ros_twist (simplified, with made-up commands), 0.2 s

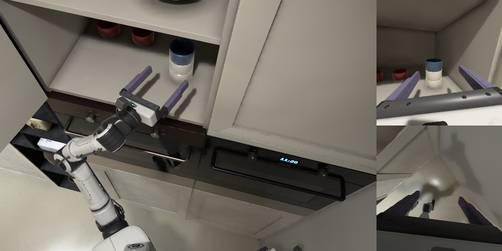R 516 -241 1042, 0 0 -100, 0 -100 0, 128. L 404 415 1661, 90 44 -2, 44 -88 18, 128. Camera 135 -78 2338, 31 40 -86, 85 -52 6

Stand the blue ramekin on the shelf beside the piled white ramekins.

right_twist: {linear: {x: 0.000, y: 0.000, z: 0.000}, angular: {x: 0.00, y: 0.00, z: 0.00}}
right_gripper: {position: 0.128}
left_twist: {linear: {x: 0.065, y: 0.094, z: 0.001}, angular: {x: 0.44, y: 0.37, z: -0.07}}
left_gripper: {position: 0.128}
